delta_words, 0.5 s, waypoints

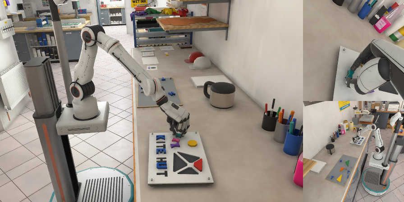R 117 714 1097, 0 100 0, 94 0 -35, 11, tips 21 44 176, 22 88 178, 10 63 89, -14 60 80, -31 59 72. Base. Camera 764, -2 43 90, 100 4 0

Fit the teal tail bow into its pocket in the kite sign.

R down 4 tipaway 0 close 11t500502499i500497500m500499501r500500500l501500500 B500500500
